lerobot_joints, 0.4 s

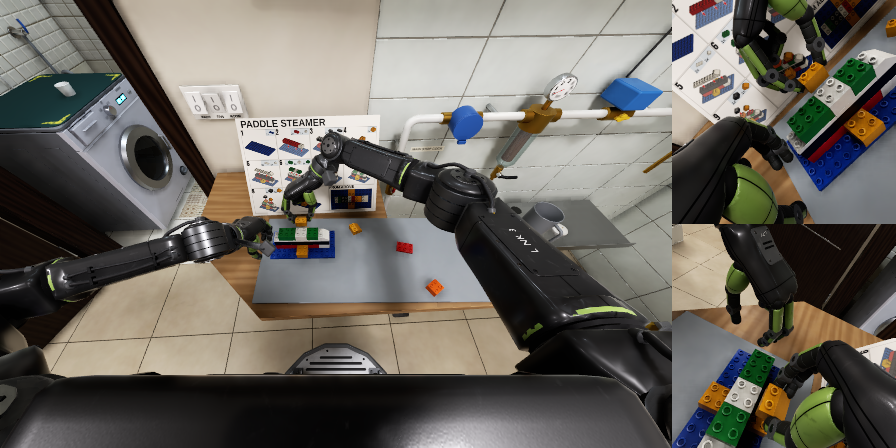R joints 75 1 -88 48 115 -66 -49, 493 101 95, -26 -1 -97, -1 100 0, 25, tips 16 27 124, 24 68 125, 8 68 125, -10 43 56, -22 42 51. L joints 49 62 -75 129 28 -67 65, 410 204 71, 1 1 -100, -99 17 -1, 41, tips 15 -19 124, 24 -75 125, 6 -75 125, -10 -40 66, -21 -40 59. Torso joints 429. Base. Head 0 54. Camera 97 2 608, 59 0 -81, 0 -100 0
{"right_j1.pos": 75.3, "right_j2.pos": 1.0, "right_j3.pos": -87.8, "right_j4.pos": 48.2, "right_j5.pos": 115.4, "right_j6.pos": -65.9, "right_j7.pos": -49.1, "right_grip.pos": 27, "right_thumb_x.pos": 16.1, "right_thumb_y.pos": 27.2, "right_thumb_z.pos": 124.1, "right_index_x.pos": 24.2, "right_index_y.pos": 67.5, "right_index_z.pos": 125.3, "right_middle_x.pos": 7.7, "right_middle_y.pos": 67.7, "right_middle_z.pos": 125.0, "right_ring_x.pos": -10.4, "right_ring_y.pos": 42.5, "right_ring_z.pos": 55.7, "right_little_x.pos": -21.9, "right_little_y.pos": 41.7, "right_little_z.pos": 51.2, "left_j1.pos": 48.7, "left_j2.pos": 61.8, "left_j3.pos": -74.8, "left_j4.pos": 128.9, "left_j5.pos": 27.5, "left_j6.pos": -66.6, "left_j7.pos": 64.6, "left_grip.pos": 43, "left_thumb_x.pos": 15.1, "left_thumb_y.pos": -18.6, "left_thumb_z.pos": 124.2, "left_index_x.pos": 23.6, "left_index_y.pos": -74.9, "left_index_z.pos": 124.9, "left_middle_x.pos": 6.5, "left_middle_y.pos": -74.6, "left_middle_z.pos": 125.3, "left_ring_x.pos": -10.0, "left_ring_y.pos": -40.2, "left_ring_z.pos": 65.9, "left_little_x.pos": -21.2, "left_little_y.pos": -39.5, "left_little_z.pos": 59.1, "t1.pos": 429.1, "forward.pos": 0.0, "left.pos": 0.0, "turn_left.pos": 0.0, "pan.pos": 0.0, "tilt.pos": 53.9}

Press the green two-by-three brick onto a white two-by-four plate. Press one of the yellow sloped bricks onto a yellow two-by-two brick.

{"right_j1.pos": 72.4, "right_j2.pos": -0.6, "right_j3.pos": -89.9, "right_j4.pos": 44.3, "right_j5.pos": 116.5, "right_j6.pos": -63.7, "right_j7.pos": -53.2, "right_grip.pos": 11, "right_thumb_x.pos": 19.7, "right_thumb_y.pos": 59.2, "right_thumb_z.pos": 111.0, "right_index_x.pos": 21.9, "right_index_y.pos": 49.5, "right_index_z.pos": 119.4, "right_middle_x.pos": 5.5, "right_middle_y.pos": 51.7, "right_middle_z.pos": 117.9, "right_ring_x.pos": -10.6, "right_ring_y.pos": 42.8, "right_ring_z.pos": 55.3, "right_little_x.pos": -21.4, "right_little_y.pos": 41.2, "right_little_z.pos": 51.6, "left_j1.pos": 48.8, "left_j2.pos": 61.8, "left_j3.pos": -74.8, "left_j4.pos": 128.9, "left_j5.pos": 27.5, "left_j6.pos": -66.6, "left_j7.pos": 64.7, "left_grip.pos": 43, "left_thumb_x.pos": 15.3, "left_thumb_y.pos": -18.8, "left_thumb_z.pos": 124.2, "left_index_x.pos": 23.6, "left_index_y.pos": -74.8, "left_index_z.pos": 124.9, "left_middle_x.pos": 6.5, "left_middle_y.pos": -74.6, "left_middle_z.pos": 125.3, "left_ring_x.pos": -10.1, "left_ring_y.pos": -40.1, "left_ring_z.pos": 65.8, "left_little_x.pos": -21.6, "left_little_y.pos": -39.5, "left_little_z.pos": 58.5, "t1.pos": 428.8, "forward.pos": 0.0, "left.pos": 0.0, "turn_left.pos": 0.0, "pan.pos": 0.0, "tilt.pos": 53.9}
